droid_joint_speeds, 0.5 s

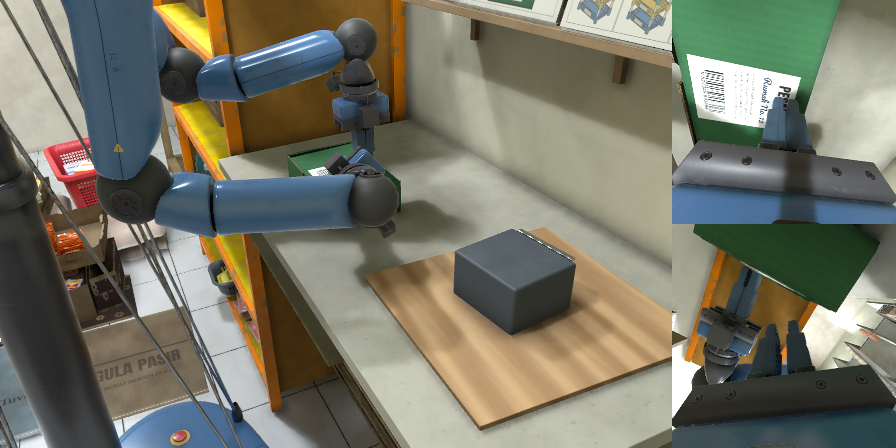R joints 33 -14 102 79 -98 -132, 392 -162 985, 41 89 -19, -76 22 -62, 13. L joints -37 28 76 0 -103 -68, 497 -99 950, 2 -1 -100, 96 -26 3, 5. Torso joints 772. Base. Camera -164 -936 1401, 50 72 -48, 80 -60 -6

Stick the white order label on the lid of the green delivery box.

[0.40, 0.36, -0.25, 0.00, -0.41, 0.03, 0.44, -0.04, -0.16, 0.20, 0.00, -0.04, 0.04, 0.92, 0.001, 0.000, 0.000, 0.000]
